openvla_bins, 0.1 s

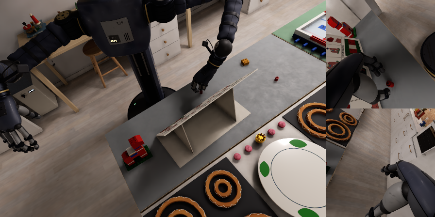R -416 73 598, 17 54 83, 29 78 -56, 96, tips 15 -12 123, 21 106 124, 4 106 125, -13 107 122, -28 104 102. L 192 -111 931, 17 54 83, 85 -50 15, 36, tips 15 -21 125, 24 -73 125, 7 -72 125, -10 -40 66, -21 -39 59. Base. Camera 796, -17 -54 -83

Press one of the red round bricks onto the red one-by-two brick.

128 128 128 128 128 128 255 128 128 128 128 128 128 128 128 128 128 128 128 128 128 128 129 130 132 128 128 128 69 128 127 128 128 128 128 128 128 128 128 128 128 128 128 128 128 128 128
